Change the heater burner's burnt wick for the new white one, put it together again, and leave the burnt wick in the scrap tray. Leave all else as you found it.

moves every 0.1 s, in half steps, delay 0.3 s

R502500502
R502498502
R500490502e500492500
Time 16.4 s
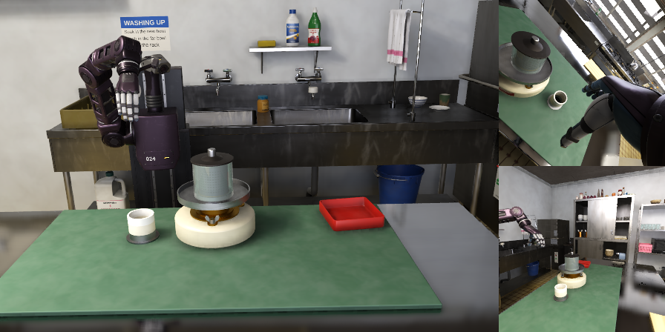C519 R417568571500600500515500401081t513490603i518589604m503590605r489590602l476588586e369546641

R500482502e500482500
R500474502e498472500
R502466502e500464500
R502458502e500458500
R502450502e502456500
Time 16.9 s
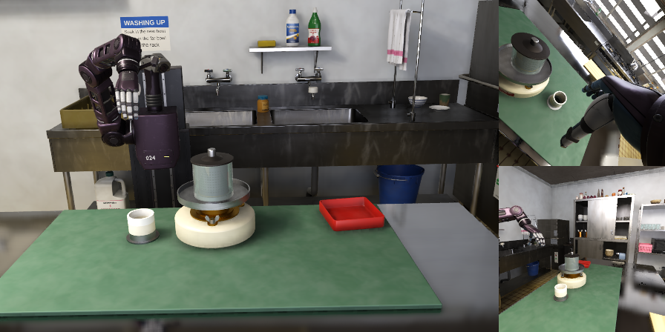C519 R417566571500600500515500401081t513490603i518589604m503590605r489590602l476588586e369544641

R502444502e504458499
R502446502e504458499
R502454502e502456500
R503458504e498456500
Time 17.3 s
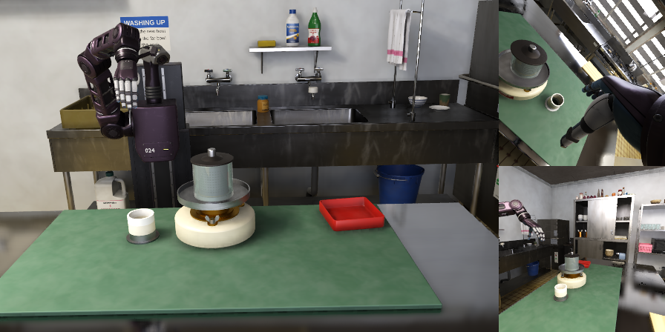C519 R417558571500600500515500401081t513490603i518589604m503590605r489590602l476588586e369536641

R503456504e498456500
R500454502e500456500
R502454502e502456500
R502456502e500456500
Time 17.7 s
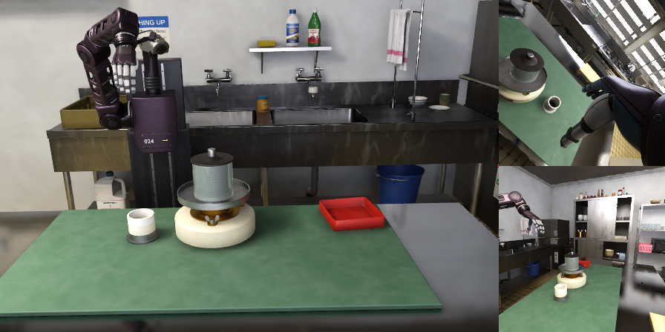C519 R417548571500600500515500401081t513490603i518589604m503590605r489590602l476588586e370527641

R502456502e500456500
R500456502e498456500
R502454502e500456500
R502456502e500456500
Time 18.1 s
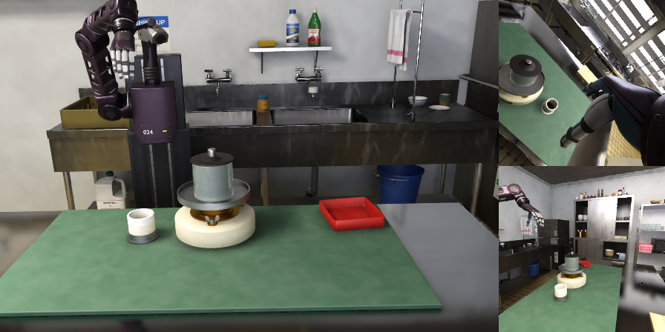C519 R417539571500600500515500401081t513490603i518589604m503590605r489590602l476588586e370518641

R502456502e500456500
R503458504e498456500
R501454504e500456500
R500456502e500456500
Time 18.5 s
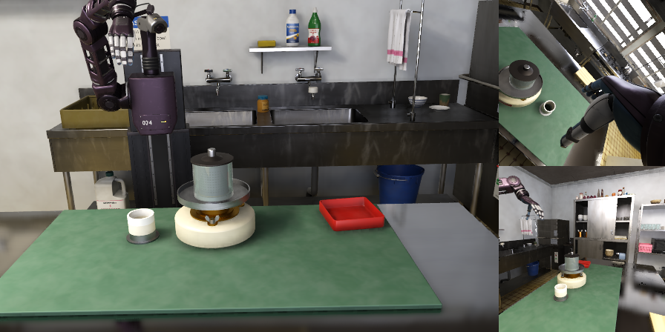C519 R417529571500600500515500401081t513490603i518589604m503590605r489590602l476588586e370509641

R502458502e500458500
R502458502e500458500
R502456502e500458500
R502456502e500456500
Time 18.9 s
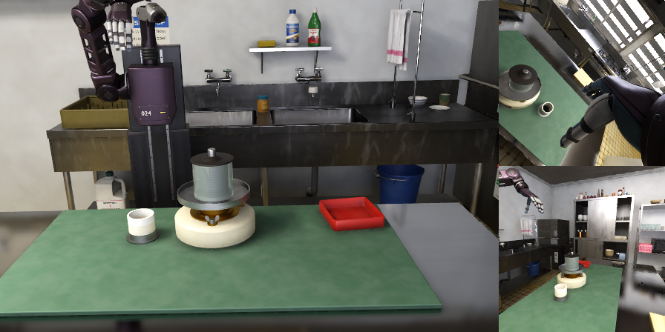C519 R416520571500600500515500401081t513490603i518589604m503590605r489590602l476588586e370499641

R503456504e500456500
R503456504e500456500
R502458502e500458500
R502458502e500458500
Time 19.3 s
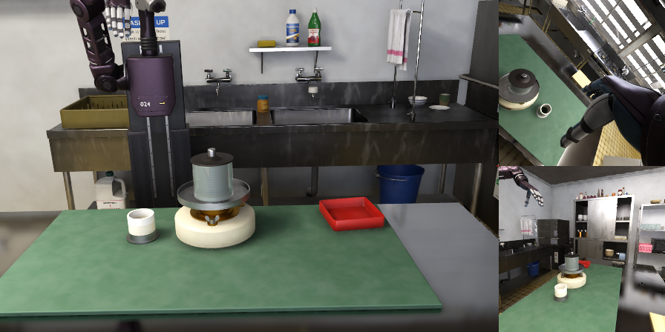C519 R417511571500600500515500401081t513490603i518589604m503590605r489590602l476588586e370491641

R502458502e500456500
R503458504e498456500
R501462504e496456501
R500472502e494460501
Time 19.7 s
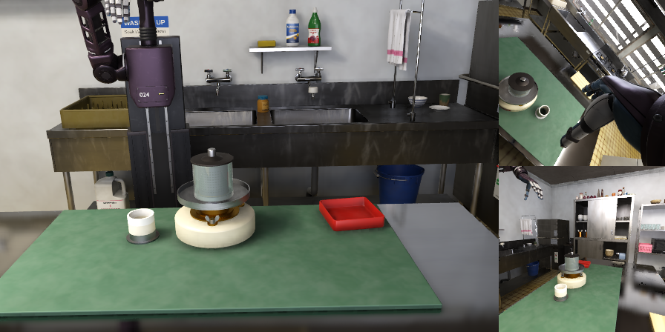C519 R417502571500600500515500401081t513490603i518589604m503590605r489590602l476588586e370482641

R502480502e496472501
R502490502
hold
hold
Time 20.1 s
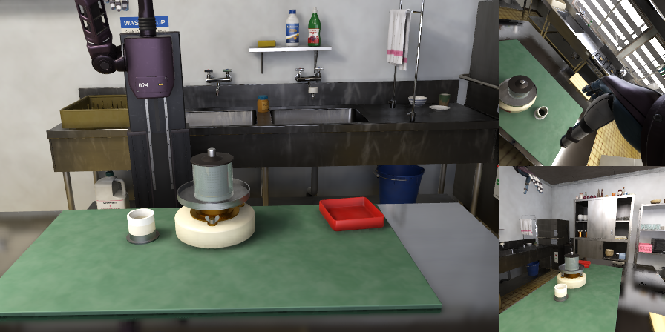C519 R417495571500600500515500401081t513490603i518589604m503590605r489590602l476588586e369473641

hold
hold
hold
R507504503503502493500
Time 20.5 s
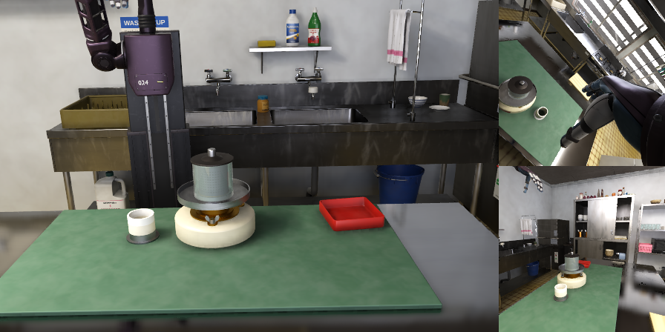C519 R417494571500600500515500401081t513490603i518589604m503590605r489590602l476588586e369471641

R515512503508506480500
R523522504516512466500e484506491
R529528504524516455500e479508488
R536530507534522443500e470512483
R542528508544532430500e461516479
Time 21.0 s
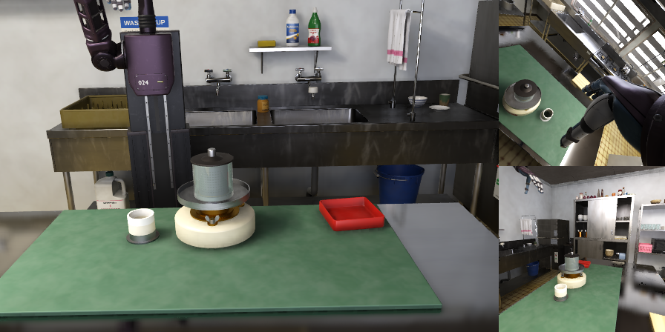C519 R419496571510599504512503401081t513490603i518589604m503590605r489590602l476588586e368472640

R542524508554542420500e455520478
R540516505567552414500e449524477
R530508498582560409500e444530474
R518502486597568404500e440534475
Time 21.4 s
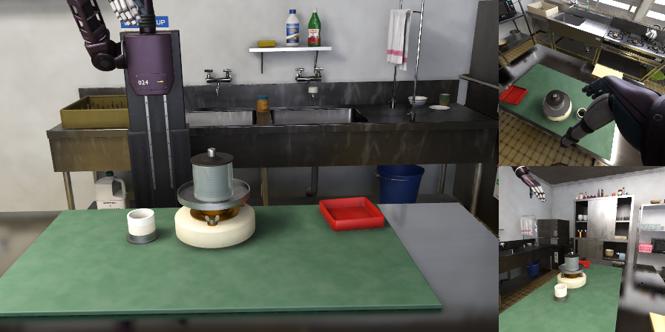C519 R428502573553582522500526404081t513490603i518589604m503590605r489590602l476588586e362474637

R499504472614576403500e437540478
R477512458626580404500e435544480
R457528445637582406500e433546482
R437552439648584410500
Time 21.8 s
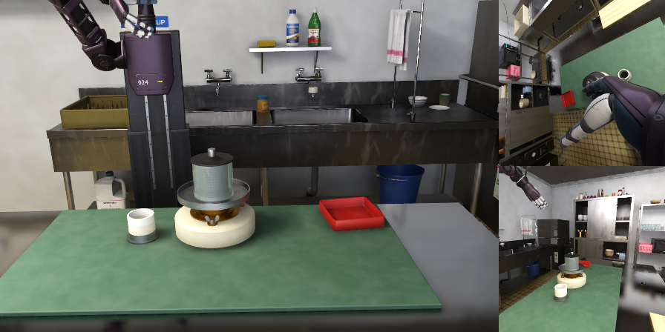C519 R434501571598514517499580440081t513490603i518589604m503590605r489590602l476588586e351480632

R422580444654584413500
R412608456659582416500
R407628473657582419500
R402632488650586424500
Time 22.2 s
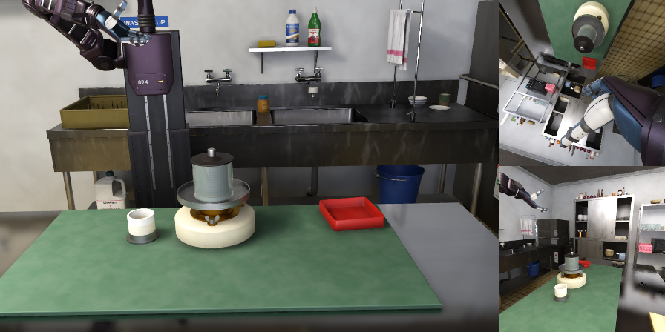C519 R423508556576470443549584521081t513490603i518589604m503590605r489590602l476588586e338489628

R397618495634592433500
R393602503615594443500e454532517
R395594516605594451500e457528521
R406584532593588455500e461524522
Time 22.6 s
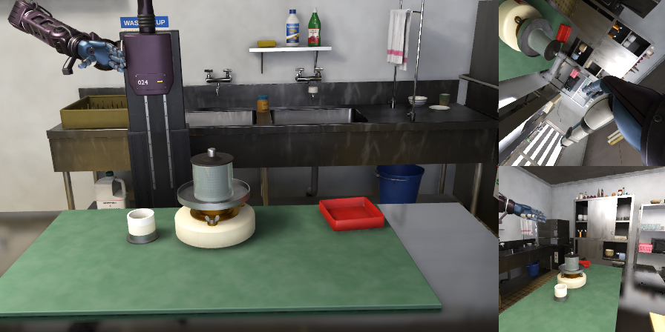C519 R401536550522532408597503525081t513490603i518589604m503590605r489590602l476588586e325501628

R421576546584582461500e465524521
R437564551572572470500e471522518
R451552550561562476500e477516517
R462540548550552482500e480514514
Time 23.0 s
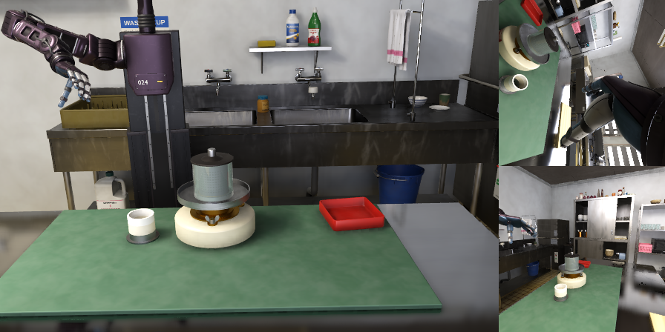C519 R378557555495586449584477451081t513490603i518589604m503590605r489590602l476588586e315507632

R473528540539540488500
R481520530525526493500
R491510518513514495500
R499502506506506499500
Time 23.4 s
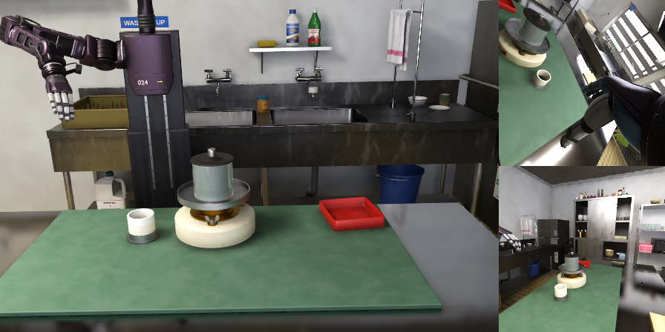C519 R368568566498600491552493415081t513490603i518589604m503590605r489590602l476588586e310511635

R502498502
hold
hold
hold
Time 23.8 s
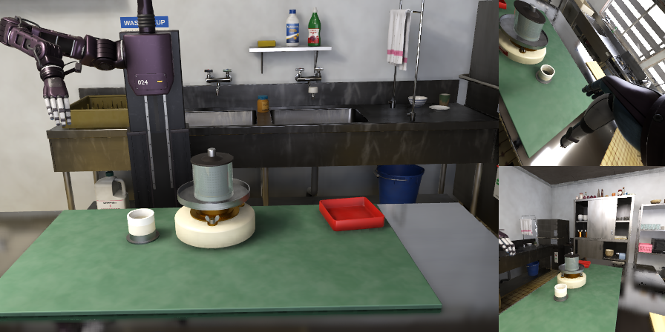C519 R366570570500600500543500410081t513490603i518589604m503590605r489590602l476588586e309512636

hold
hold
R505498503
hold
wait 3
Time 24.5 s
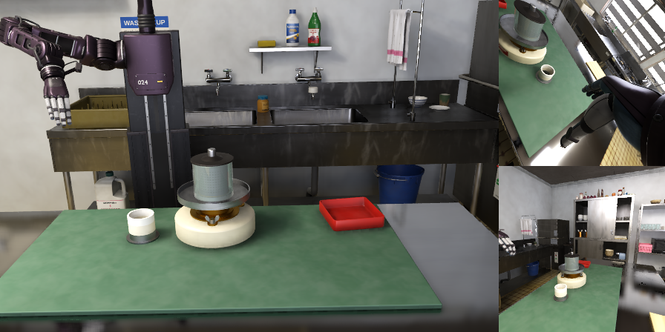C519 R367570570500600500543500410081t513490603i518589604m503590605r489590602l476588586e309512636

B501504499
B503510497
B505517496
B507524494
B509531492
